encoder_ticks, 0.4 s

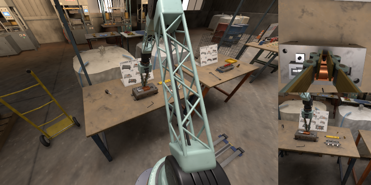R joints 18 46 94 0 40 -12, 829 -253 112, 0 0 -100, -9 -100 0, 14. Torso joints 189. Base. Camera 56 174 775, 67 -32 -67, -43 -90 0
2248,2576,3114,2049,2502,1906,14,189,0,0,2048

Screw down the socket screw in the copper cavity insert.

2244,2574,3119,2050,2500,1510,0,189,0,0,2048
